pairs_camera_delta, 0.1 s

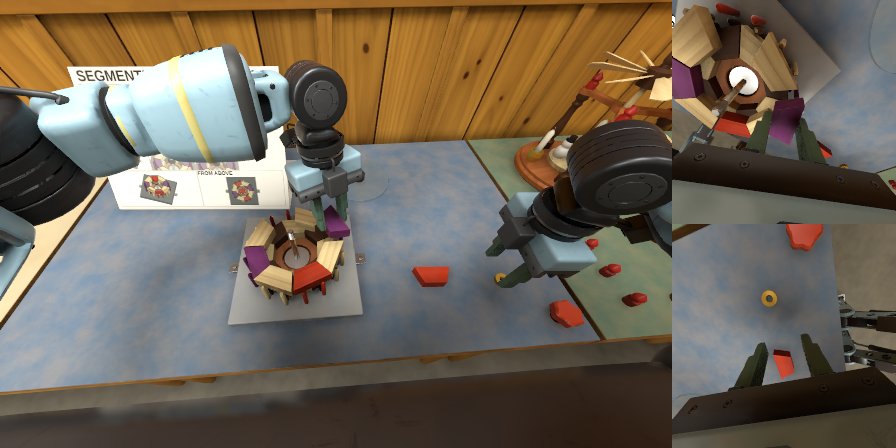R 278 70 403, 0 60 80, 0 80 -60, 47. L -8 -10 443, 10 74 67, 87 -39 31, 33. Base. Head -4 53. Camera 456, 0 -61 -80

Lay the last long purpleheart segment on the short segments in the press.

R: position x=+0 y=+0 z=+0 | L: position x=-5 y=-3 z=+6 rotation rx=+0.1 ry=+1.9 rz=+2.5 grip=-33 | base forward=+0 left=+0 turn_left=+0.0 | head pan=+0.1 tilt=-0.1
